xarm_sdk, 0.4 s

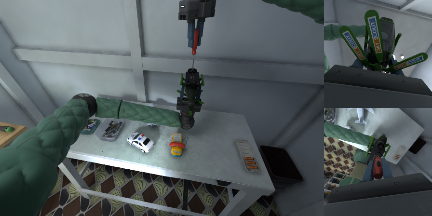R 676 -17 563, -1 -6 -100, 63 -78 4, 22. L 651 -29 398, 0 1 100, -1 100 -1, 57. Base. Head 9 39. Camera 150 14 683, 76 13 -64, 16 -99 0
right.set_servo_cartesian([675.5, -17.5, 563.0, 177.6, 2.9, 38.8])
right.set_gripper_position(167)
left.set_servo_cartesian([651.4, -29.3, 397.9, -0.4, 0.0, 0.5])
left.set_gripper_position(439)
base.move(0.0, 0.0, 0.0)
head.move(9.4, 39.0)

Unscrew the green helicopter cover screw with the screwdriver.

right.set_servo_cartesian([674.8, -18.4, 568.7, 176.5, 1.0, 7.2])
right.set_gripper_position(3)
left.set_servo_cartesian([650.3, -29.1, 399.0, -0.3, 0.0, 0.5])
left.set_gripper_position(365)
base.move(0.1, 0.1, 0.0)
